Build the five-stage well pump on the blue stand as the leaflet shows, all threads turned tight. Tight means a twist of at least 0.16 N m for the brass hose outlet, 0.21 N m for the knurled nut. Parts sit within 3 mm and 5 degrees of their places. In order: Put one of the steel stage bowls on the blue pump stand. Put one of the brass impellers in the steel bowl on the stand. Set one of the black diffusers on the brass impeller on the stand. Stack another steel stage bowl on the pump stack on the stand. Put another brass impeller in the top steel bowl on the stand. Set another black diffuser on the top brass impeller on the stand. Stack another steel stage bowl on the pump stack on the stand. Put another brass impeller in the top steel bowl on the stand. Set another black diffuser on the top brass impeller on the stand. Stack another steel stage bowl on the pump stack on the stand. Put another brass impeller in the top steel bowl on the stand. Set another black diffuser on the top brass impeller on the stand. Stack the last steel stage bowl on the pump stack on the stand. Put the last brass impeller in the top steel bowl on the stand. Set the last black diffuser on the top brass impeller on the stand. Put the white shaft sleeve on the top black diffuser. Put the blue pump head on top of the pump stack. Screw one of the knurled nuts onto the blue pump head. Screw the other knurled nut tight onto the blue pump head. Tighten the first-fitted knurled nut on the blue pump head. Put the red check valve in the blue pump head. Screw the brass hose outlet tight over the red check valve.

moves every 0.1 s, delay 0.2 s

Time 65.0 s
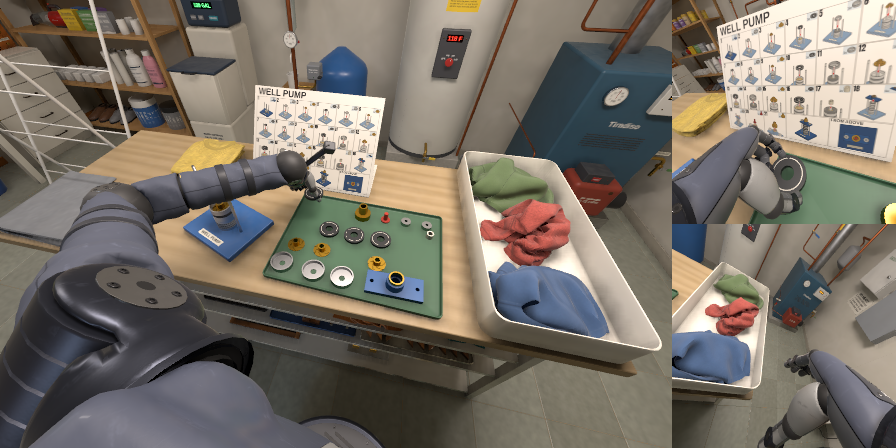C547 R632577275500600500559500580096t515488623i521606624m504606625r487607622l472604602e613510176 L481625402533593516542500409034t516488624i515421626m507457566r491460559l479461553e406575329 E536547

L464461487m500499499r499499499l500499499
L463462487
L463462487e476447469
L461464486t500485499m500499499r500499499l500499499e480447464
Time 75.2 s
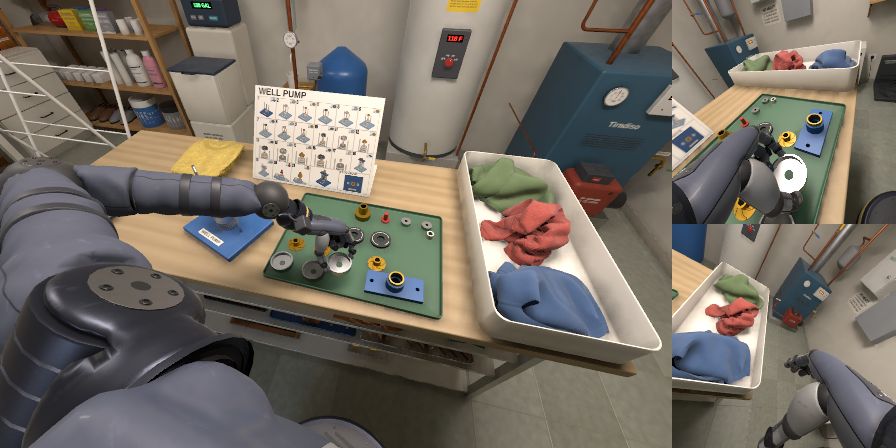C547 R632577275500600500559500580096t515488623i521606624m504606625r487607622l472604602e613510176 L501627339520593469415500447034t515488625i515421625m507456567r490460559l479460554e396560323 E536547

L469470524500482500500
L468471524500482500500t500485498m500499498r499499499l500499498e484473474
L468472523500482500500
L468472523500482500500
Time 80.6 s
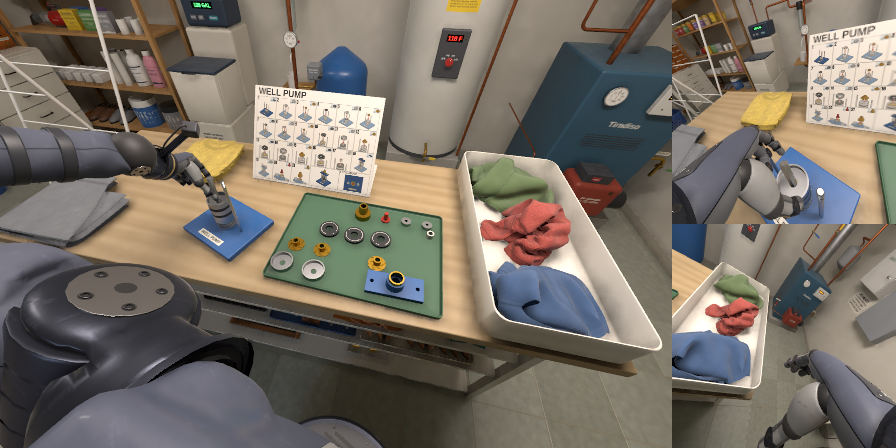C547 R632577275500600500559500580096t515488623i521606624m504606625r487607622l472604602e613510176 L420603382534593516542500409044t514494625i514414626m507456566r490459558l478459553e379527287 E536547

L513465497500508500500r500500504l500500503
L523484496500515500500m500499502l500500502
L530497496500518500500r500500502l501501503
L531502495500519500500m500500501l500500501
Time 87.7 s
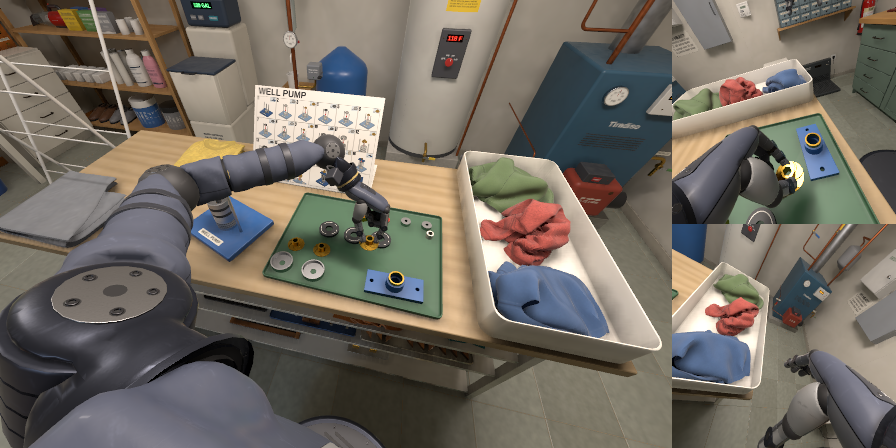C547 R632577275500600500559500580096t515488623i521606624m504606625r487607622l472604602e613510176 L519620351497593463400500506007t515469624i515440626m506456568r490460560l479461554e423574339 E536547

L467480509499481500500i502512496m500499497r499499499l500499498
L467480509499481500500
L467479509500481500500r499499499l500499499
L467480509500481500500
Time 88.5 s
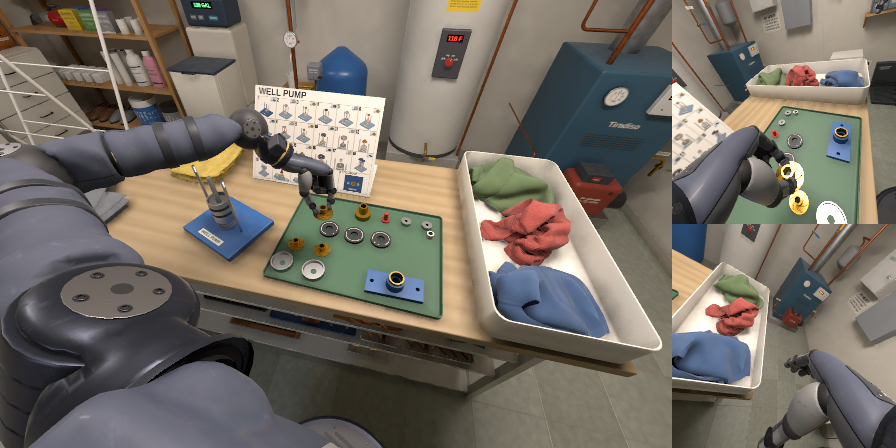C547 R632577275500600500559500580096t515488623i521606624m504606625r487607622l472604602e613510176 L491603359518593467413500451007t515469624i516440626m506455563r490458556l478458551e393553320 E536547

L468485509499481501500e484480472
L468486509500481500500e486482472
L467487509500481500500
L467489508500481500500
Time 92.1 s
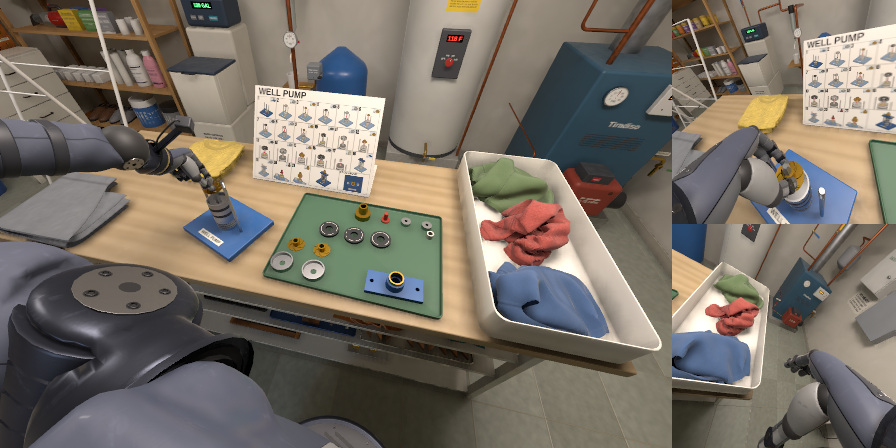C547 R632577275500600500559500580096t515488623i521606624m504606625r487607622l472604602e613510176 L420602382536592514537500407007t515469624i516440626m506455563r490457556l478458551e380524286 E536547

L500516499
L500510499
L500507499
hold
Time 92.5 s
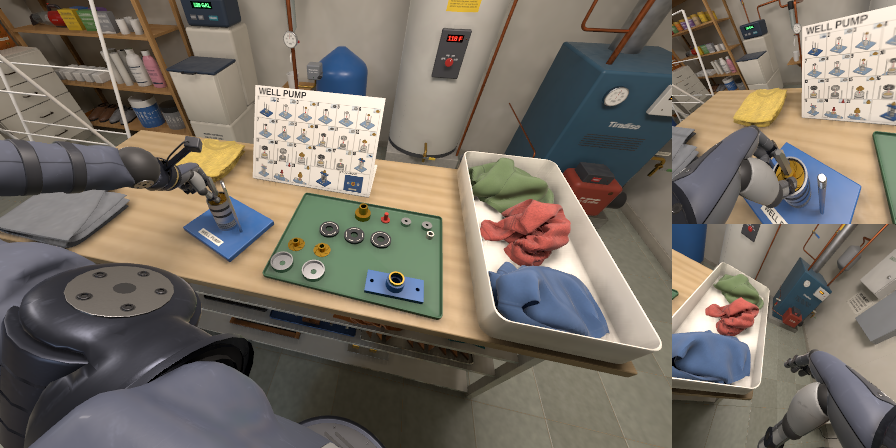C547 R632577275500600500559500580096t515488623i521606624m504606625r487607622l472604602e613510176 L420613381536592514537500407007t516469624i516439626m506455563r490457556l478458551e379529289 E536547

L500501500
hold
hold
L500500499t500492498i501509497
L500499499t500497499i500503499
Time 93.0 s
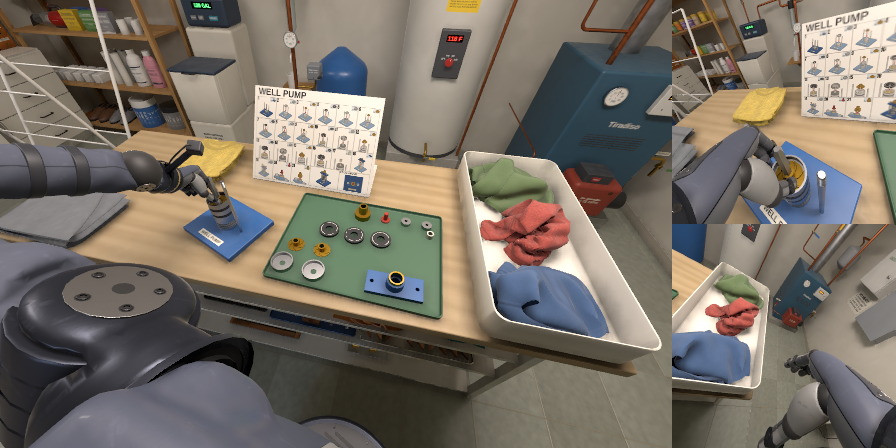C547 R632577275500600500559500580096t515488623i521606624m504606625r487607622l472604602e613510176 L420614381535592514537500407007t516469624i515439626m506455563r490457556l478458551e379530290 E536547

L500498500t500501500i500499500
L500495500t500502500i500498500
L500485500t500503500i500497500
L500474500t500504500i499497500
L500464499t500511500i500488500m500501505r500500503l500502504
L501456499t500518500i500481499m500501504r500501504l500501503e505478486
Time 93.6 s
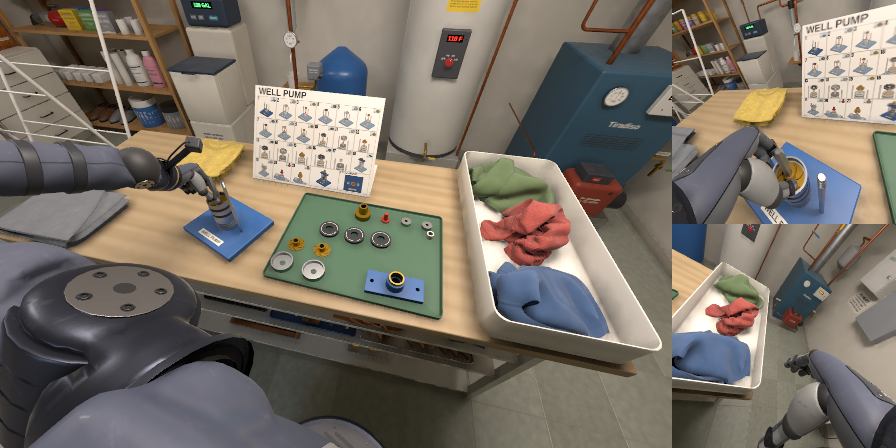C547 R632577275500600500559500580096t515488623i521606624m504606625r487607622l472604602e613510176 L420611381535592514537500407011t515472624i515437626m506455563r490457556l478458551e379528289 E536547

L504450500500501500500t500520500i500479499m500501507r500502507l501502506e505480485
L510452500500503500500t500513500m500501507r500501504l501501504
L528472499500508500500i500494500m500500506r500499503l500500503
L546494498500513500500t500501500r500500502l500500502
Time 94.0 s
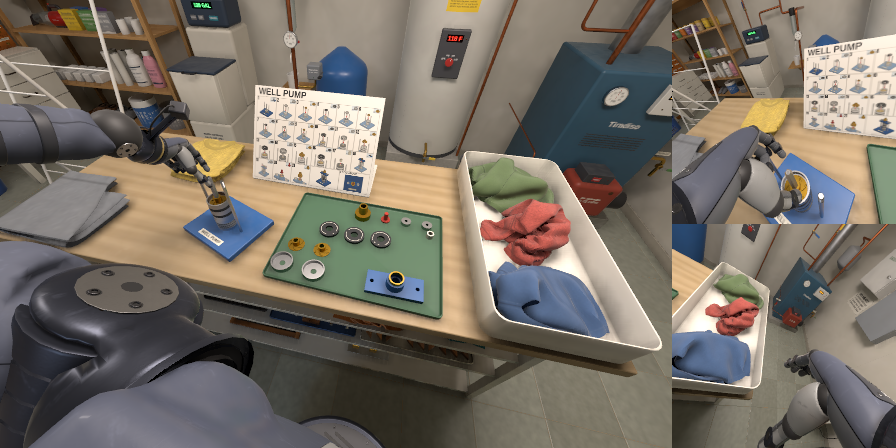C547 R632577275500600500559500580096t515488623i521606624m504606625r487607622l472604602e613510176 L421593381535593514537500407037t515489625i515418625m506456568r490459560l478460555e381519284 E536547

L555507498500516500500r500500502
L555511498500516500500m500500501
L554514498500515500500r500501501l501500501
L553518497500515499500r500501501
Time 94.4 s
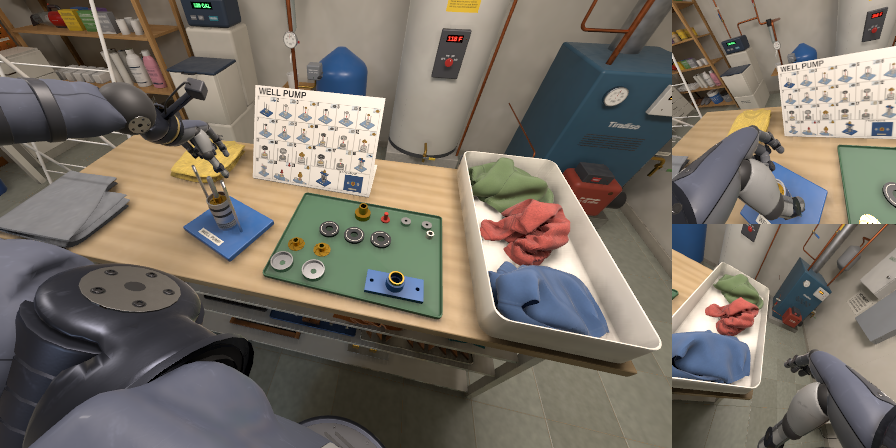C547 R632577275500600500559500580096t515488623i521606624m504606625r487607622l472604602e613510176 L438587380537593508521500402046t515495625i515412625m506456573r490459564l478461559e382520288 E536547

L551522497500514499500
L549527498500514499500r500500501
L546532498500513500500
L544534498500512500500
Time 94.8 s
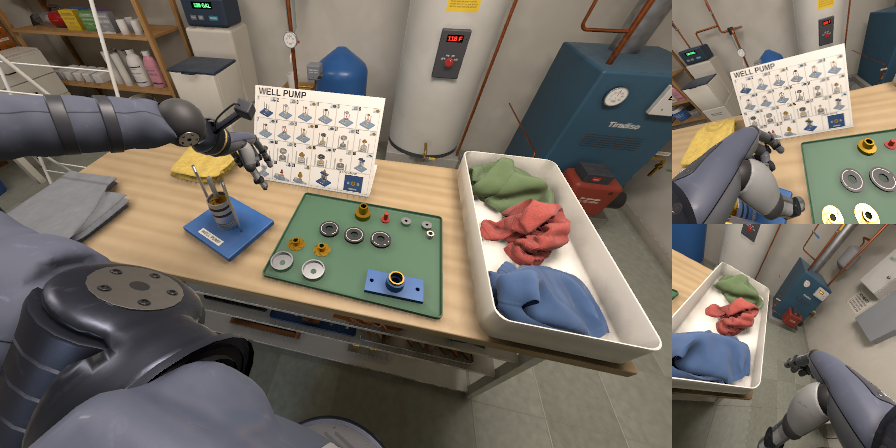C547 R632577275500600500559500580096t515488623i521606624m504606625r487607622l472604602e613510176 L460594379538593500499500400045t515494625i515412625m506456574r490460566l479461559e384530302 E536547

L543536498500512500500
L542536498501512500500
L542536497501511499500
L540535497500511500500
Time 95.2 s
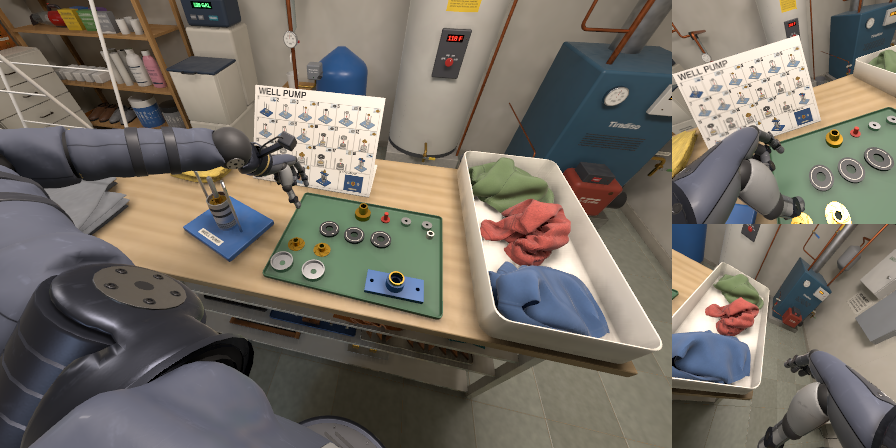C547 R632577275500600500559500580096t515488623i521606624m504606625r487607622l472604602e613510176 L477607377537593493482499402045t515494625i515412625m506456574r490460566l479461560e389547316 E536547

L536531498500510500500
L530525499500508500500
L523519499501506500500
L517514499501504500500
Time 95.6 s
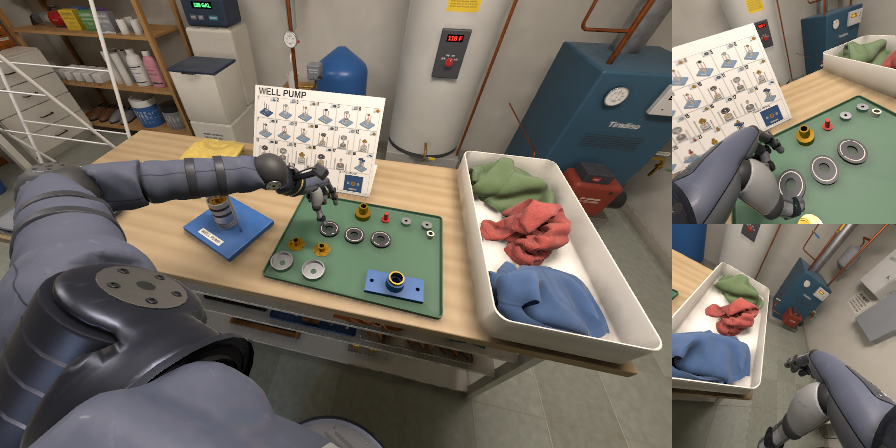C547 R632577275500600500559500580096t515488623i521606624m504606625r487607622l472604602e613510176 L497624376535593486464499407045t515494625i515412625m506456574r490460566l479461560e399565325 E536547

L509507499500502499500
hold
L499500500500500500500
hold
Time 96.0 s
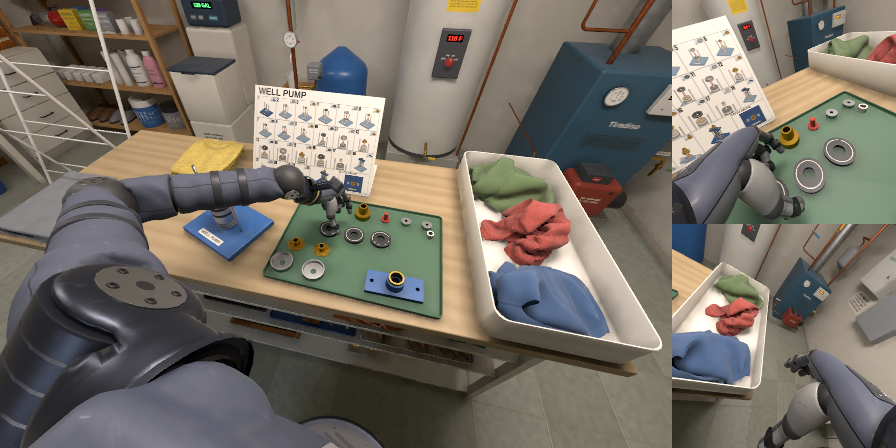C547 R632577275500600500559500580096t515488623i521606624m504606625r487607622l472604602e613510176 L504630375534593484458500409045t515494625i515412625m506456574r490460566l479461560e404573328 E536547

hold
hold
L508507496
L515514492
L517517491
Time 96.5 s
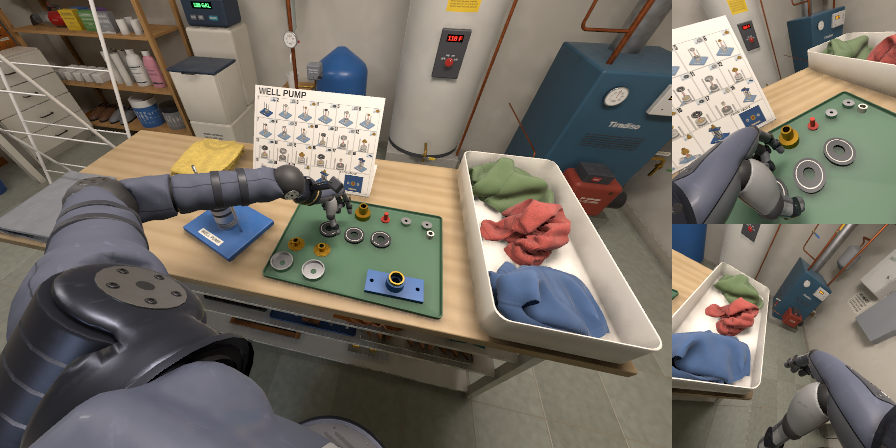C547 R632577275500600500559500580096t515488623i521606624m504606625r487607622l472604602e613510176 L504630375534593484458500409045t515494625i515412625m506456574r490460566l479461560e404573328 E536547

L514516494501500500500
L508515496
L503513498e504504501
L501507499
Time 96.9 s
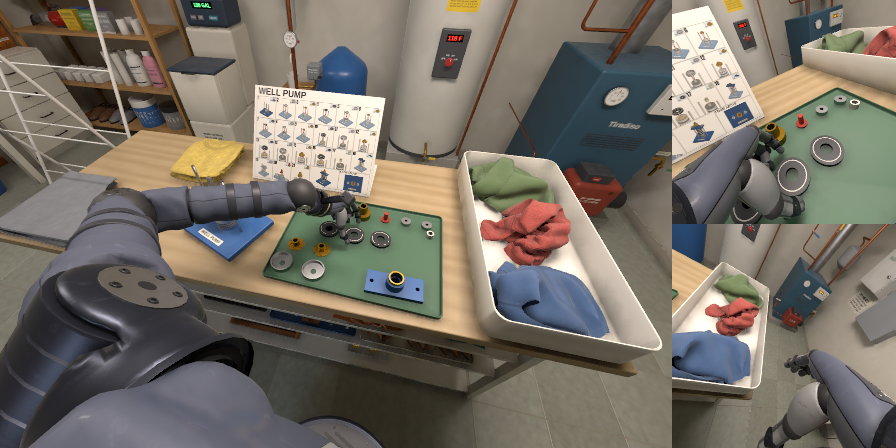C547 R632577275500600500559500580096t515488623i521606624m504606625r487607622l472604602e613510176 L511637372534593484458500409045t515494625i515412625m506456574r490460566l479461560e409579329 E536547

hold
hold
hold
Lt500496500i500505500
hold
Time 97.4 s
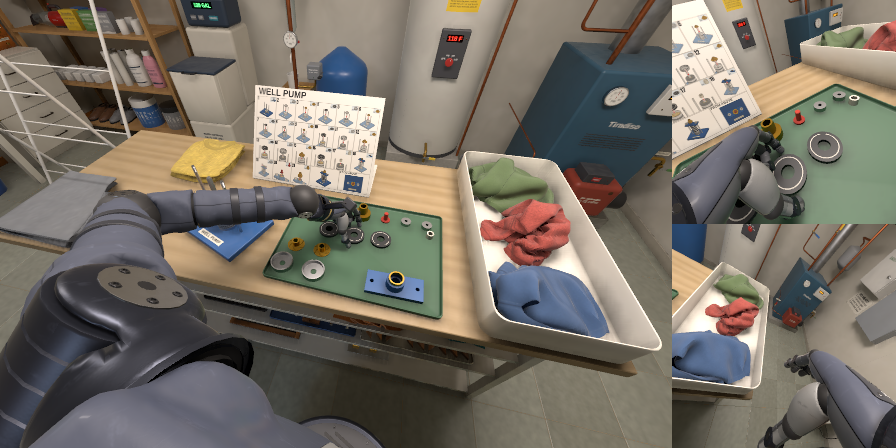C547 R632577275500600500559500580096t515488623i521606624m504606625r487607622l472604602e613510176 L511640372534593485458500409045t515494625i515412625m506456574r490460566l479461560e410580329 E536547

Li500505500
Lt500497500i500505500
Lt500497500i500505500
Lt500497500i500505500
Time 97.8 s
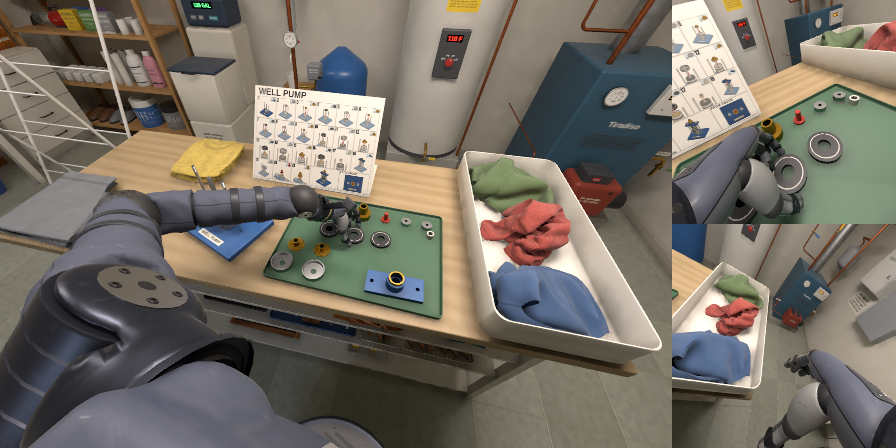C547 R632577275500600500559500580096t515488623i521606624m504606625r487607622l472604602e613510176 L511640372534593485458500409039t515491625i515417625m506456574r490460566l479461560e410580329 E536547

Lt500501500i500501500
Lt500495500i500505500m500500499r500500499
Lt500489499i501510499m500500497r500500497l500500497
Lt501485498i502514498
L500494500m500500497r500500497l501500497
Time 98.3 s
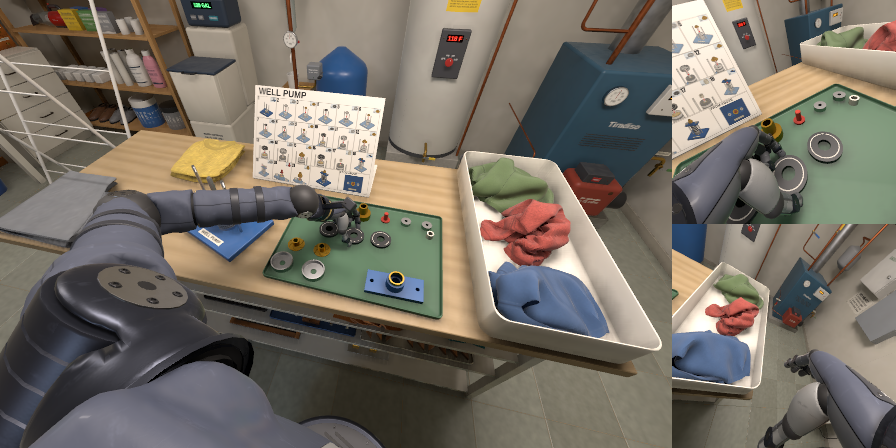C547 R632577275500600500559500580096t515488623i521606624m504606625r487607622l472604602e613510176 L511640372534593485458500409036t515489625i515421625m506456574r490460566l479461559e410580329 E536547

L500483500t501484498i501516497m500500497r500500497l501499498
L497471500500500501500i501515498m500500497l501499498
L492464501500499501500m500500497r500500497l500500498
L484462501499496500500m500500497l500500498
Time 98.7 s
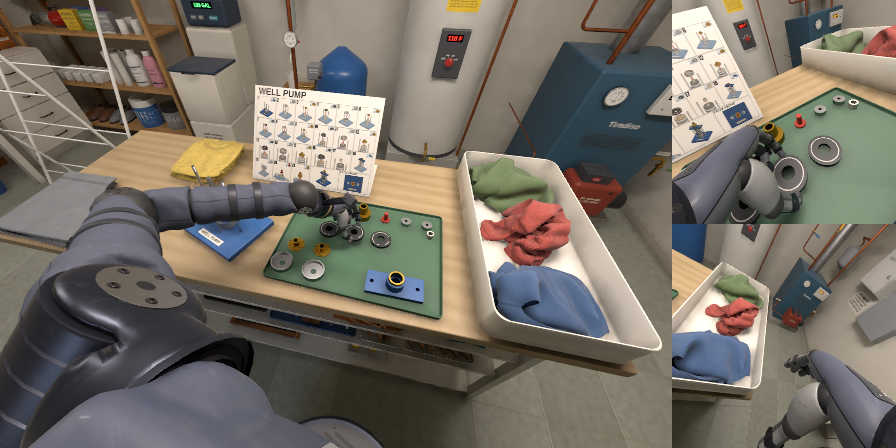C547 R632577275500600500559500580096t515488623i521606624m504606625r487607622l472604602e613510176 L511635372534593485458500409034t515488624i515422625m506456569r490460562l479460556e409579329 E536547

L474462502499493500500m500500497r500499497l500500498
L465464503500490500500
L460466503500489500500m500500497r500499498l500499498
L458468503499489500500
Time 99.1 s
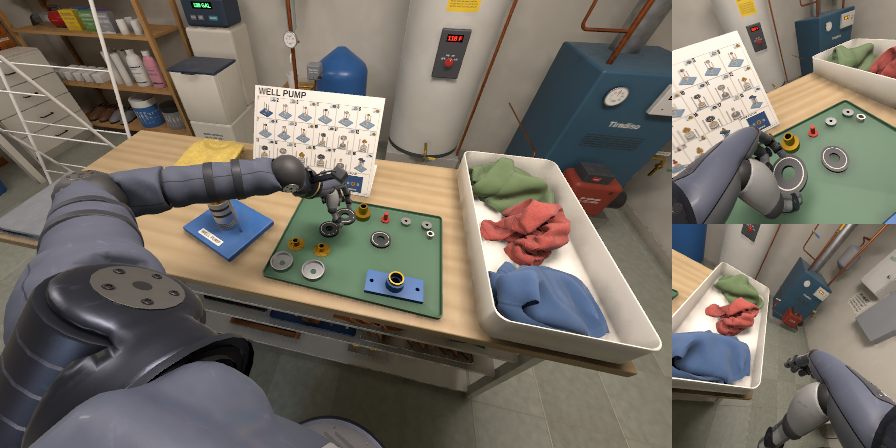C547 R632577275500600500559500580096t515488623i521606624m504606625r487607622l472604602e613510176 L503619373535593487465500406034t515488624i515422625m506456566r490459558l479460553e403569328 E536547

L457469503499489500500
L457469503500488500500m500499499r500499499l500499499
L457469503500488500500
L456470503500488500500e485461468
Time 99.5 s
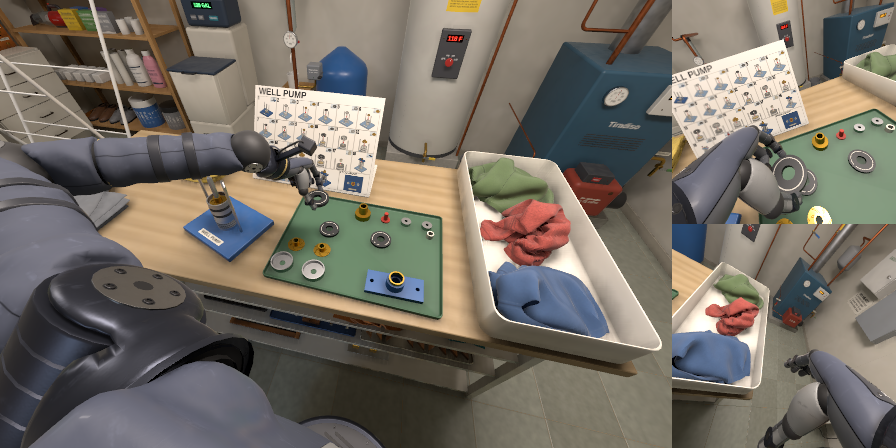C547 R632577275500600500559500580096t515488623i521606624m504606625r487607622l472604602e613510176 L484605375537593493482500402034t515488624i515422625m506456563r490459557l478459551e392552319 E536547

L454473504500488500500e487466466
L452477504500487500500
L451482504500487500500
L450487504499486500500
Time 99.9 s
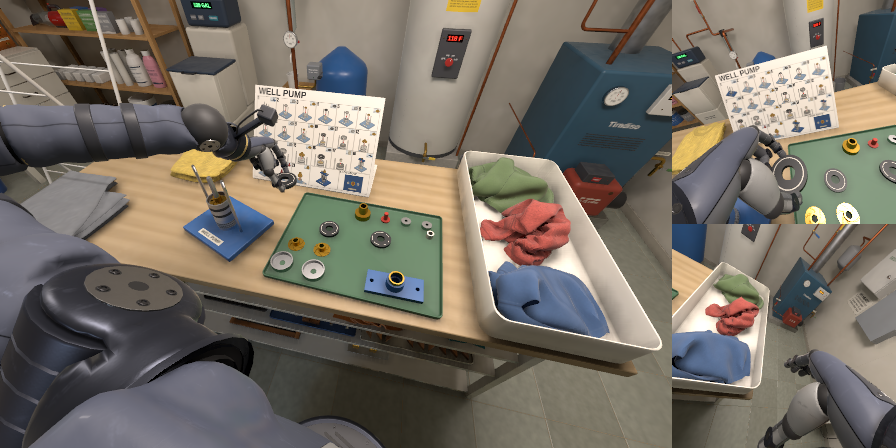C547 R632577275500600500559500580096t515488623i521606624m504606625r487607622l472604602e613510176 L465593377538593500500500400034t515488624i515422625m506455563r490458556l478458551e384534305 E536547

L448490504499486501500
L448494504500486501500
L449497504500486500500
L454499504500487500500
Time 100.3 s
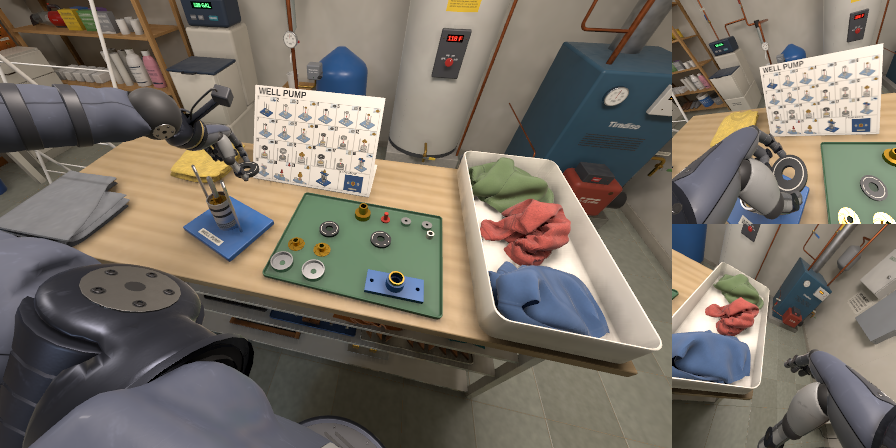C547 R632577275500600500559500580096t515488623i521606624m504606625r487607622l472604602e613510176 L443588379536593507521499402034t515488624i515422625m506455562r490458556l478458551e382523291 E536547

L460499504500489501500
L470501502500491501500
L480505501500494500500
L489506501500497500500
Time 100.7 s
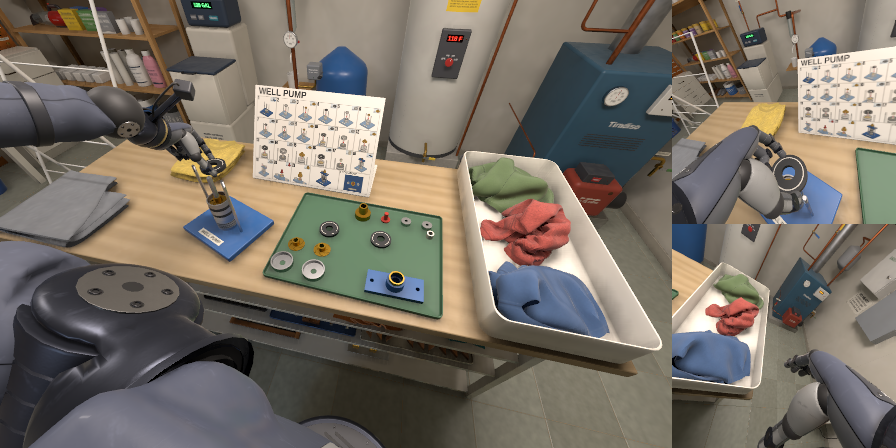C547 R632577275500600500559500580096t515488623i521606624m504606625r487607622l472604602e613510176 L425587381535593514538500407034t515488624i515422625m506455562r490458556l478458551e382518283 E536547

L495503501
hold
hold
hold
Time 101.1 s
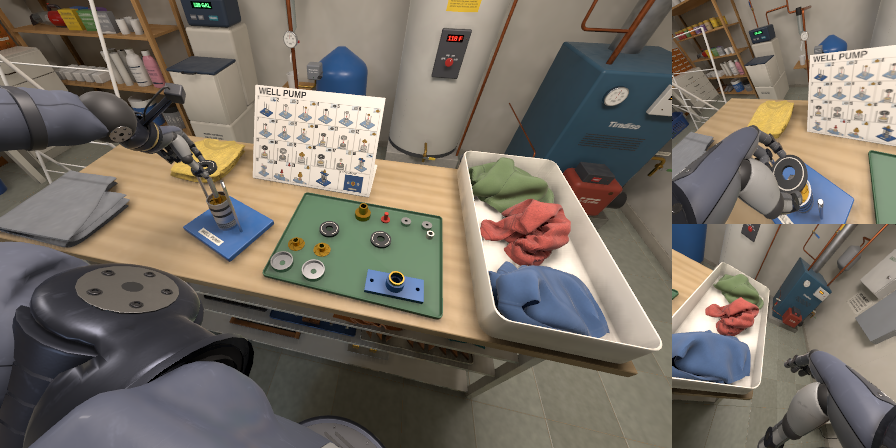C547 R632577275500600500559500580096t515488623i521606624m504606625r487607622l472604602e613510176 L420589381534593515542500409034t515488624i515422625m506455562r490458556l478458551e381518282 E536547

hold
L500506500
L500512501500499500500
L500514501
L500513500
L500513500
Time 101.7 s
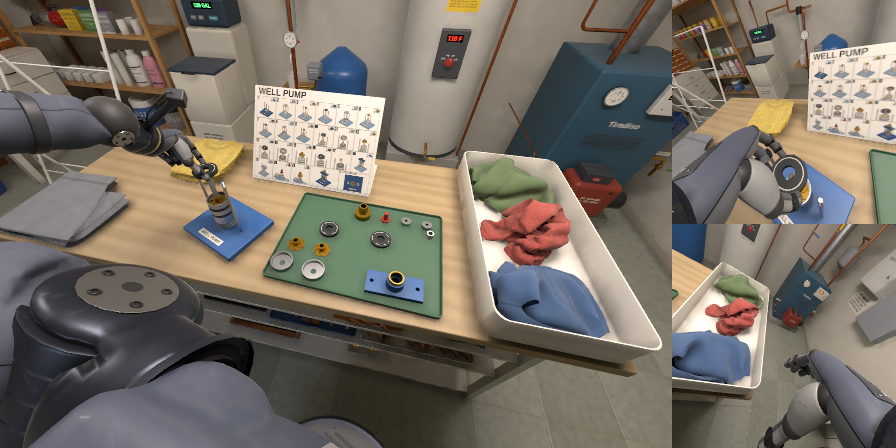C547 R632577275500600500559500580096t515488623i521606624m504606625r487607622l472604602e613510176 L420592381534593515542500409034t515488624i515422625m506455562r490458556l478458551e381519283 E536547

L500514500
L500518500
L500523500
L499525500
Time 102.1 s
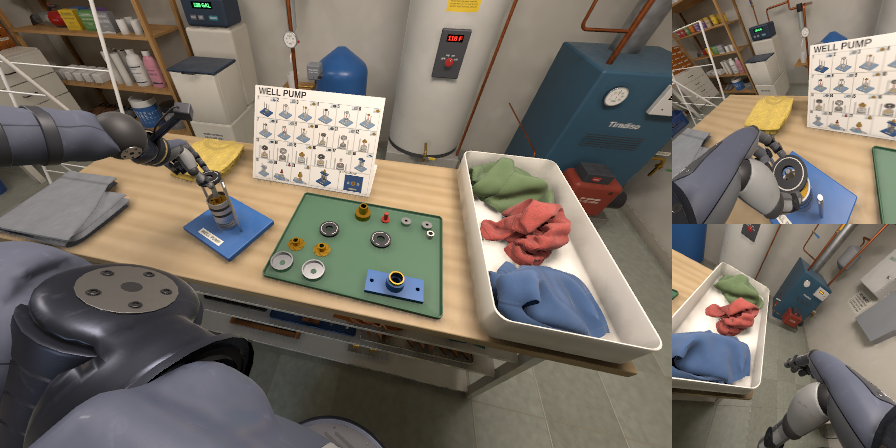C547 R632577275500600500559500580096t515488623i521606624m504606625r487607622l472604602e613510176 L420597381534593515542500409034t515488624i515422625m506455562r490458556l478458551e381521285 E536547

L500524500
L500519500
L500513499
L500509499
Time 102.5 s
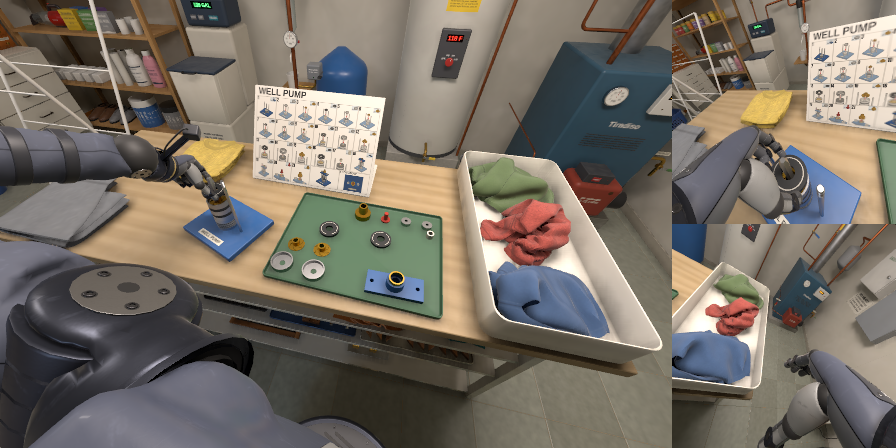C547 R632577275500600500559500580096t515488623i521606624m504606625r487607622l472604602e613510176 L420606381534593515542500409034t515488624i515422625m506455562r490458556l478458551e380526288 E536547

L500507500t502485499r499499499
hold
hold
Lt501488499i500512498
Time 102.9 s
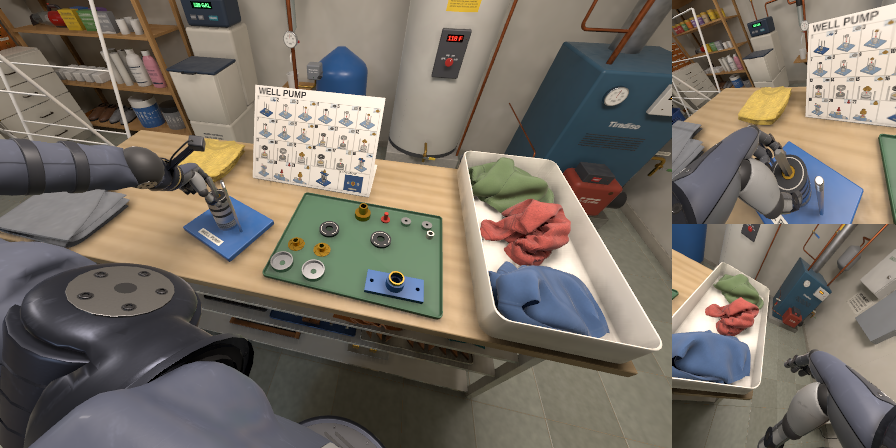C547 R632577275500600500559500580096t515488623i521606624m504606625r487607622l472604602e613510176 L420612381534593516542500409034t515488624i515422625m506455562r490458556l478458551e379529290 E536547

L500500500t500496500i500504500
L500499500t500501500i500499500
L500497499t500502500i501498500
L500487499t500503500i501497500
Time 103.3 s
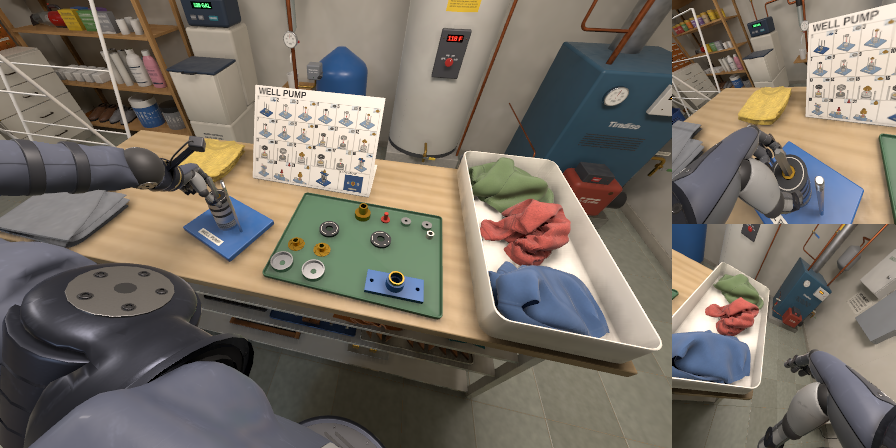C547 R632577275500600500559500580096t515488623i521606624m504606625r487607622l472604602e613510176 L420612381534593516542500409035t516488625i515421625m506455562r490457556l478458551e379529290 E536547

L500475500t500504500i500496500
L500463500t500505500i500493500m500501505r500502504l500502504
L501456499t499503500i499494500m500501506r500501504l500501503
L504451499500502500500m500500506r500502507l501502506e504480483
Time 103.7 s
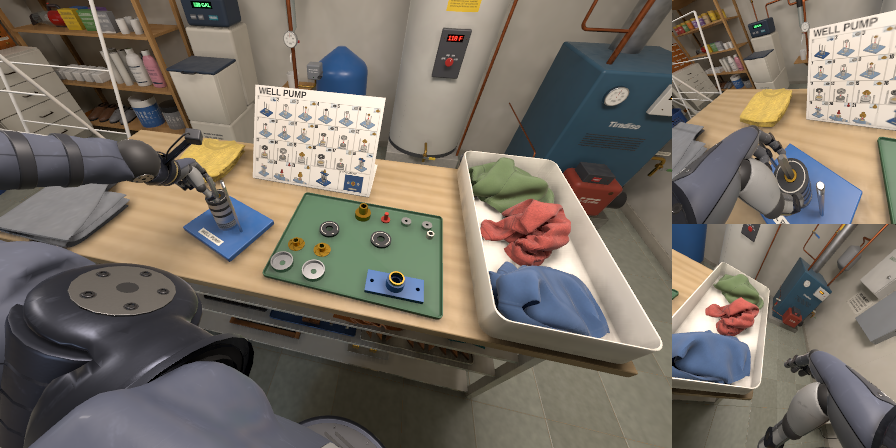C547 R632577275500600500559500580096t515488623i521606624m504606625r487607622l472604602e613510176 L420607381534593516543500410040t516492625i516418626m506455562r490457556l478458551e380526288 E536547

L507454497500505500500m500500506l501500503
L516473492500511500500m500500505r500500503l500500503
L524494488500516500500m500500504r500500502l500500502
L529505487500519499500m500500502r500500502
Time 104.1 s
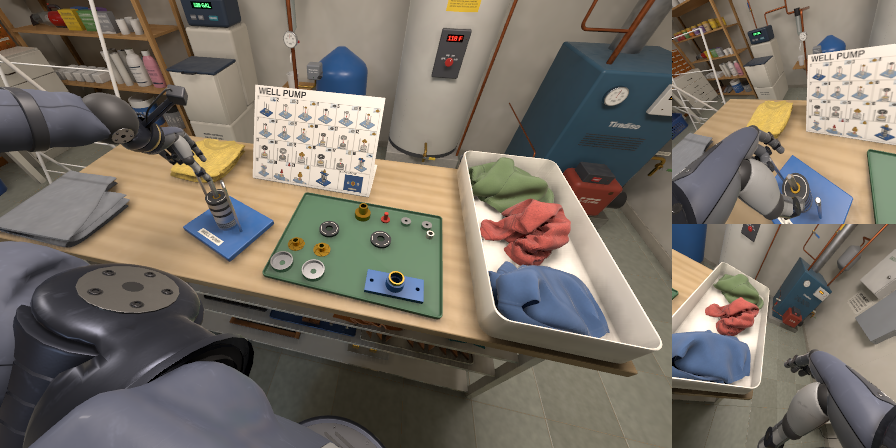C547 R632577275500600500559500580096t515488623i521606624m504606625r487607622l472604602e613510176 L422587381534593515540500408046t515495625i515412626m506456570r490460563l478460556e382517282 E536547

L530507487500519499500
L530509486500519500500r500500502l501500501
L530511485500519500500r500500501
L530514485500519500500
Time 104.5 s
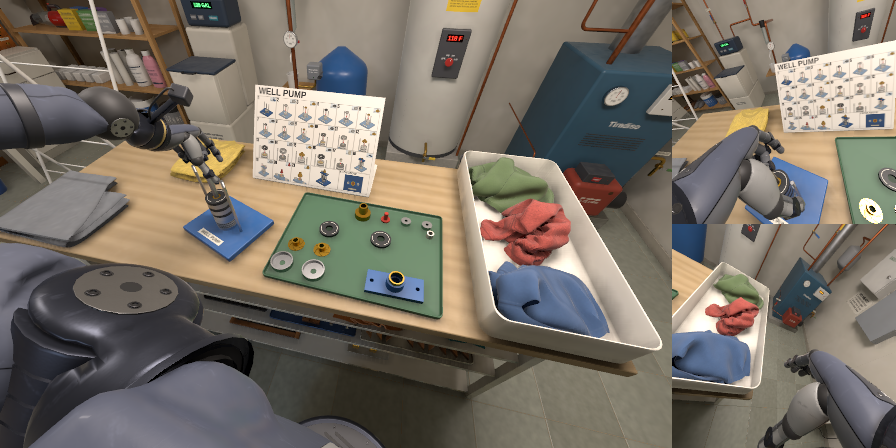C547 R632576275500600500559500580096t515488623i521606624m504606625r487607622l472604602e613510176 L433587375537593505515500401046t515495625i515412626m506456574r490460565l478460558e381518281 E536547

L530517486500519499500l500501501
L530521486500519499500
L530525486500519500500
L530529486500519500500
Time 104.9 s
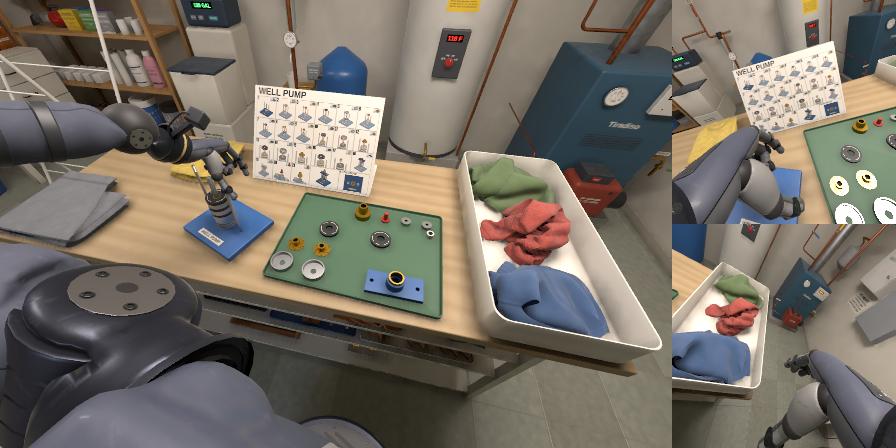C547 R632576275500600500559500580096t515488623i521606624m504606625r487607622l472604602e613510176 L446593368537593495487500401046t515495625i515412626m506456574r490460566l479461559e380523284 E536547

L530532486500519500500
L530534486500519500500
L530535486500519500500
L530536486500518500500
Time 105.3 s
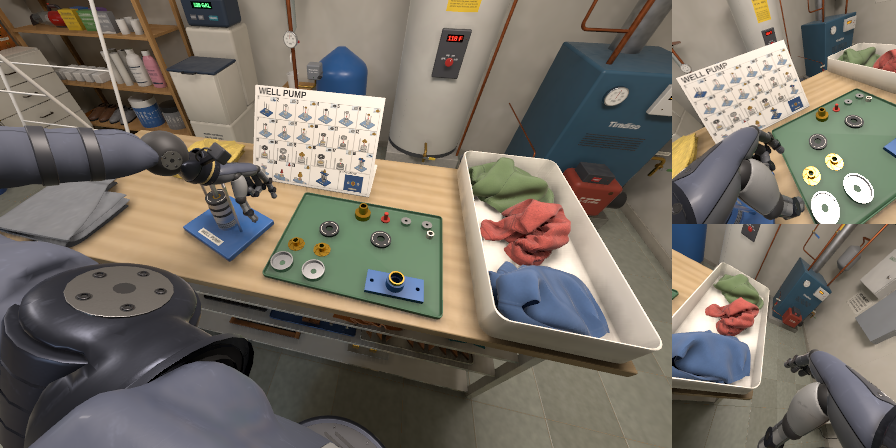C547 R632576275500600500559500580096t515488623i521606624m504606625r487607622l472604602e613510176 L459605361534593485459500409046t515495625i515412626m506456574r490460566l478461560e380531294 E536547

L529535486500517500500
L525531487500516500500
L521525489500514500500
L516519492500510500500
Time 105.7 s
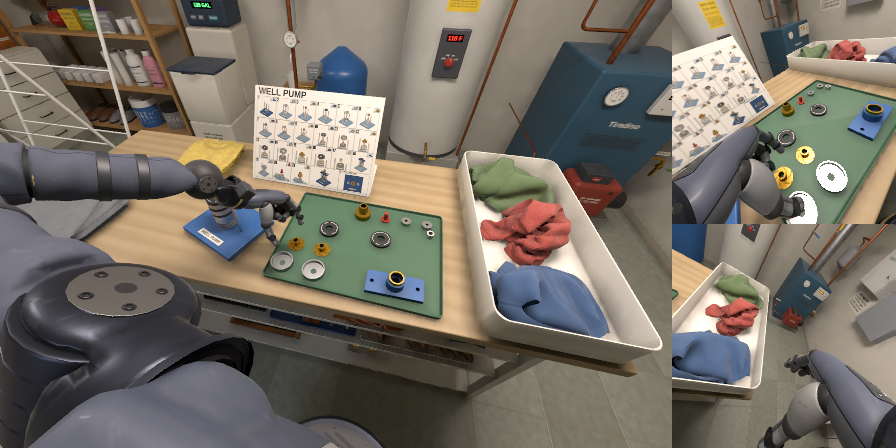C547 R632576275500600500559500580096t515488623i521606624m504606625r487607622l472604602e613510176 L470618355529593477438500421046t515495625i515412626m506456574r490460566l478461560e384541306 E536547

L512514494500507500500
L506507497
L502502499500501500500
hold
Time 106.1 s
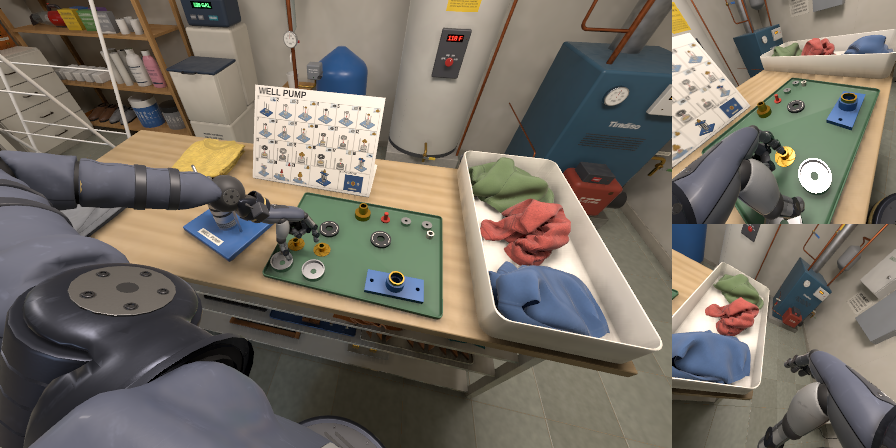C547 R632576275500600500559500580096t515488623i521606624m504606625r487607622l472604602e613510176 L479629351524593472424500435046t515495625i515412626m506456574r490460566l478461560e387548313 E536547

hold
hold
L503504495500504500500
L507509489500507500500
L510512487500509500500
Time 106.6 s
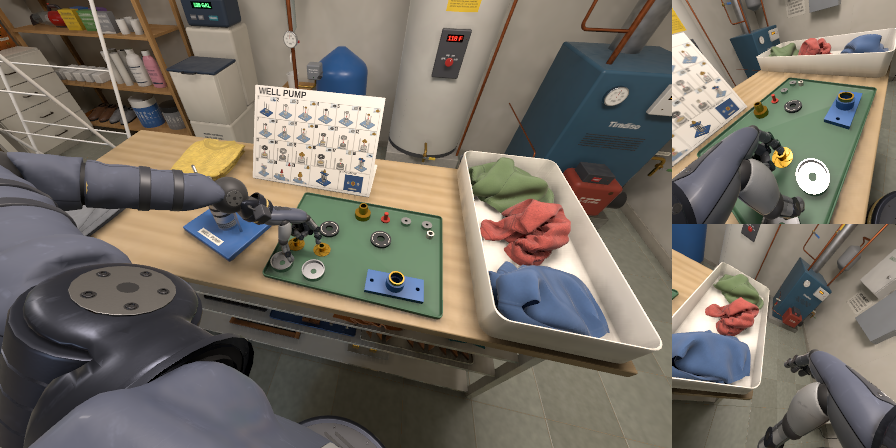C547 R632576275500600500559500580096t515488623i521606624m504606625r487607622l472604602e613510176 L479630350524593471423500436046t515495625i515412626m506456574r490460566l478461560e388549314 E536547

L510511487500509500500
L508511489500508499500
L506512492500505499500
L504512495500503500500
